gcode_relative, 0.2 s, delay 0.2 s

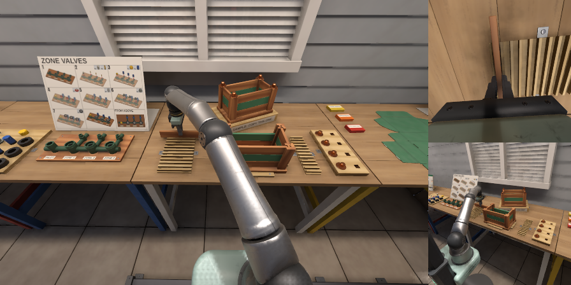R 667 339 872, 0 0 -100, -100 1 0, 10. Base. Camera 14 151 1446, 71 1 -71, 1 -100 0

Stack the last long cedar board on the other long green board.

G91 G1 X-14.6 Y-9.8 Z51.4 A0.0 B0.0 C0.0 S0.0
